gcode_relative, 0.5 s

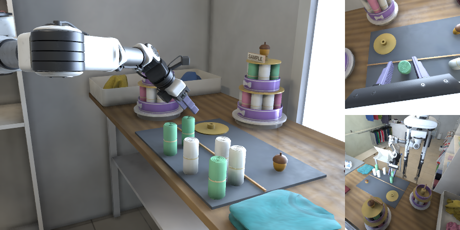R 739 -220 142, 65 -13 -75, -18 -98 1, 51. Base. Camera 33 -964 449, 62 72 -31, 76 -65 0

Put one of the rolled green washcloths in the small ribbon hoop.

G91 G1 X-0.9 Y0.9 Z-21.5
